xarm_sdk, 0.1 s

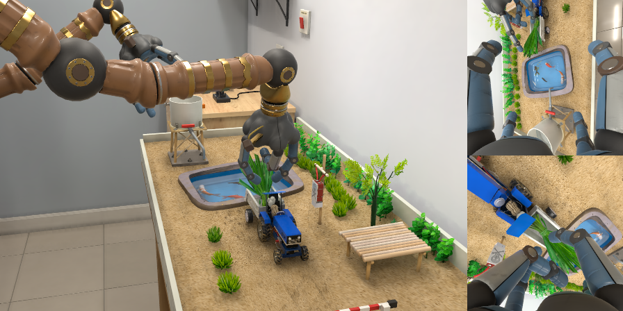R 812 -43 924, 0 21 -98, 0 98 21, 86, tips 0 35 121, 23 0 179, 0 140 161, -23 0 179. L 616 230 1076, 50 -42 -76, -76 -64 -14, 195, tips 0 110 179, 110 0 179, 0 -110 179, -110 0 179. Camera 469 -1098 1407, 22 91 -36, 97 -24 0
right.set_servo_cartesian([812.4, -42.6, 923.9, 167.9, 0.2, -179.9])
right.set_gripper_position(374)
right.move_thumb(0.0, 34.9, 121.5)
right.move_index(22.6, 0.0, 178.8)
right.move_middle(0.0, 140.4, 160.8)
right.move_ring(-22.6, 0.0, 178.8)
left.set_servo_cartesian([616.4, 229.9, 1075.9, -169.3, -39.6, -56.6])
left.set_gripper_position(850)
left.move_thumb(0.0, 109.8, 178.8)
left.move_index(109.9, 0.0, 178.8)
left.move_middle(0.0, -109.9, 178.8)
left.move_ring(-109.8, 0.0, 178.8)

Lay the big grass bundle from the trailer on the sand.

right.set_servo_cartesian([811.8, -41.4, 912.1, 167.9, 0.1, -180.3])
right.set_gripper_position(376)
right.move_thumb(0.0, 34.8, 122.2)
right.move_index(23.3, 0.0, 179.0)
right.move_middle(0.0, 140.1, 161.2)
right.move_ring(-23.3, 0.0, 179.0)
left.set_servo_cartesian([616.4, 229.9, 1075.8, -169.2, -39.6, -56.7])
